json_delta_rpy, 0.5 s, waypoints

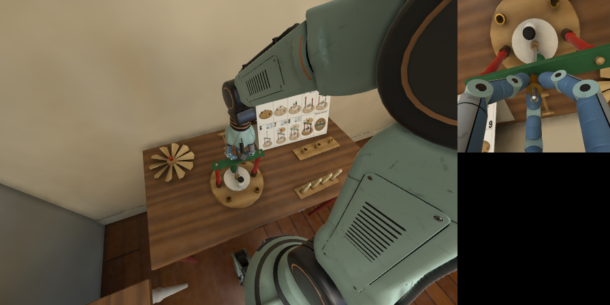R 351 38 233, 0 -2 -100, 72 69 -2, 12, tips 0 -14 146, 13 7 146, -12 7 146. Base. Camera 40 186 725, 55 -19 -81, -33 -94 0

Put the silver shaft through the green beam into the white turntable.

{"arm": {"position": {"x": 4.2, "y": 0.3, "z": -9.3}, "grip": 0.00, "thumb": {"thumb_x": 0.0, "thumb_y": 10.9, "thumb_z": -5.6}, "index": {"index_x": -17.1, "index_y": -8.2, "index_z": -10.0}, "middle": {"middle_x": 16.2, "middle_y": -8.1, "middle_z": -9.9}}}
